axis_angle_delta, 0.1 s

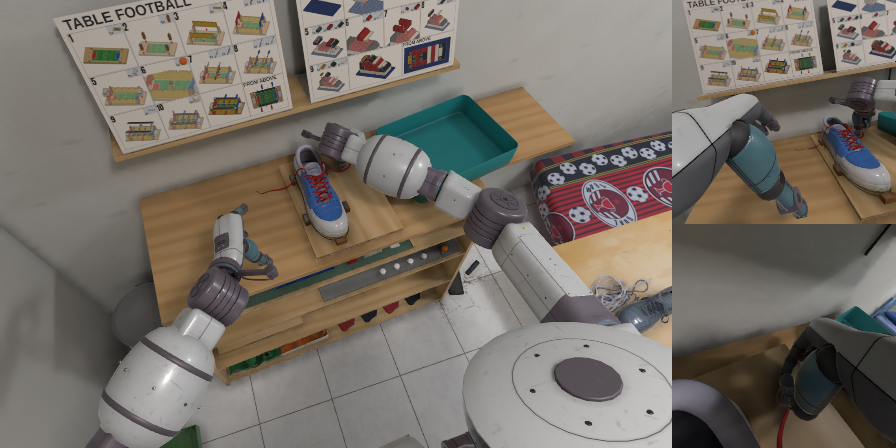R 1012 -102 795, 9 0 -100, 56 -83 5, 0, tips 24 49 132, 28 66 135, 9 55 83. L 724 257 989, 39 -42 -82, -92 -11 -38, 84, tips 21 13 151, 21 -127 153, 8 -54 93. Base. Camera 176 271 1826, 51 -20 -84, -37 -93 0

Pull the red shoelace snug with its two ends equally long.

right position: 0.0 0.0 0.0; gripper: 0.4; thumb: 0.0 -0.7 0.1; index: -0.2 0.9 0.1; middle: 0.0 0.0 0.8
left gripper: 8.3; thumb: 0.0 0.0 0.0; index: 0.0 -0.2 -0.1; middle: 0.0 0.0 0.0
base: 0.0 0.0 0.0
